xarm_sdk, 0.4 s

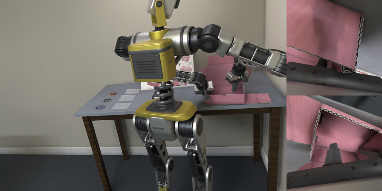R 395 -243 62, 24 24 -94, -71 70 0, 0. L 388 -88 28, 69 2 -72, -19 97 -16, 27. Base. Camera -883 -475 571, 77 53 -35, 50 -85 -17
right.set_servo_cartesian([394.7, -242.9, 61.7, -179.9, 19.9, -134.8])
right.set_gripper_position(0)
left.set_servo_cartesian([387.9, -88.0, 27.6, -167.4, 42.4, -160.3])
left.set_gripper_position(212)
base.move(0.0, 0.0, 0.0)

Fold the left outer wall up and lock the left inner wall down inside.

right.set_servo_cartesian([395.7, -243.4, 60.6, -180.0, 19.9, -134.8])
right.set_gripper_position(3)
left.set_servo_cartesian([388.6, -86.0, 13.2, -167.4, 44.4, -160.2])
left.set_gripper_position(206)
base.move(-0.1, 0.0, 0.0)
